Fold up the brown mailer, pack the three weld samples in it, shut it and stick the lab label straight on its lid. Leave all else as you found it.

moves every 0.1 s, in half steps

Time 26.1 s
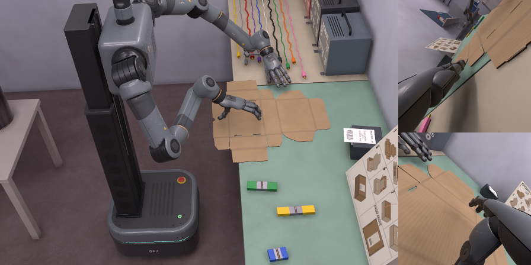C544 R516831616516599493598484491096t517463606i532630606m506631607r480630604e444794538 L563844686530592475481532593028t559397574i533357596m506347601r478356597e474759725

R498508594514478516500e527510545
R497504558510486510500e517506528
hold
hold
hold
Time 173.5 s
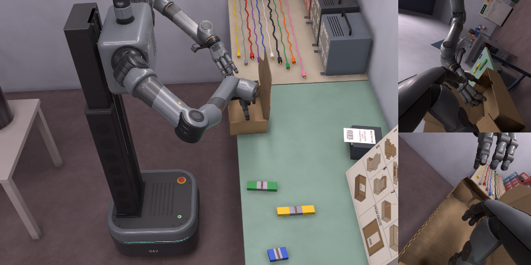C544 R523827618510599499503501600075t516501624i528592625m506592624r483592621e471756524 L505803657550578463496545589096t517514622i529393623m506392624r482392620e417757751

R500570496 L537510541480510489500t500494502i500504502m500503501
R500540498 L567526542470506503500t500499500i500501500m500501500
R500520498 L583538540466506511500t500494502i500503501m500502500
R500522498 L579548526468506511500t500501500i500499500
R500526496 L558554498480502507500
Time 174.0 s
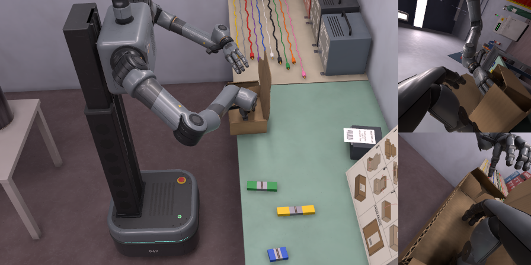C544 R523835618511599501503499600075t516500624i528591624m506592624r483592621e470760525 L520809666547565441503566575096t517509623i529396624m506394625r482395621e422776741

R500528494t501501500 L533560477490500502500
R500530494t501502500i500502501 L521564467494498500500
R500532494t501502500i500502501 L515556470494498500500
Ri500503501 L512532482
Rt501503500 L506512496
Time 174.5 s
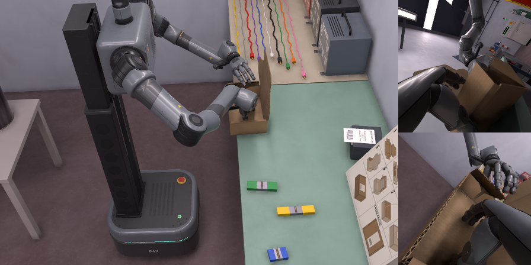C544 R523835618511599502502498600075t516500623i528591625m506592624r483592621e470760526 L525822659547561436502572570096t517511622i529395624m506395624r482395621e428786732

Rt501503501i500504500
hold
Rt502503501
Ri500504499
Rt502504500i500505499 L508504502
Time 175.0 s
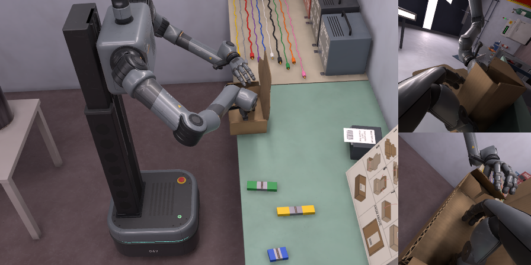C544 R523835618511599501502498600075t516500623i528591625m506592624r483592621e470760526 L525822660547561436502571570096t517511622i529395624m506395624r482395621e428786732

L510504504500500502500
Rt502504501 L510504504
hold
Rt502504501i500505500
hold
L504502498t500495501i500503501m500504500r500502500
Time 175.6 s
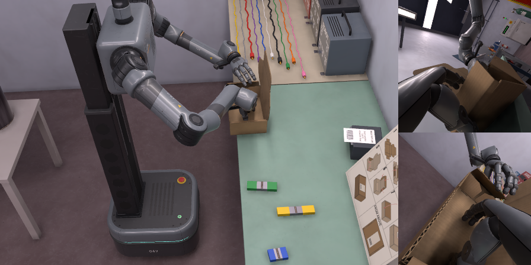C544 R523835618511599501502499600075t517501624i528591625m506592624r483592621e470760526 L526823660547561436502571570096t517511622i529395624m506395624r482395621e428786732

Rt502504501 L502498488504494500500t500493501i500505501m500505500r500504500
L501494480506490500500m500505500
Ri501506500 L502494482506494500500t500500501i500503500m500501500r500505500
L504498488504498500500t500493502i500504501m500502500r500505500
Rt502504500 L506500490504500502500t500480504i499511503m500505501
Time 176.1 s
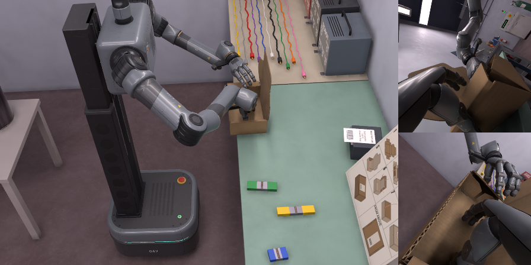C544 R523835618511599501502499600074t517501624i528592625m506592624r483592621e470760526 L526821656550564441499568573089t517506624i528401625m506399624r483401621e426785732

Rt501502500i500503500 L506500490506500502500t501464502i499519503m500510501
Rt501505500i500499500m500499500 L504502488508500500500t502462499i499520502m500510500
Rt500509501i500495500m500497500 L504504488508500500500t502474497i499513500m500508499r500502500
L504504486508502502500t501493497i500503498r500505500
Rt501509501i500497500m500499500 L504500482510502502500t501510497i500498497m500511500r502517500
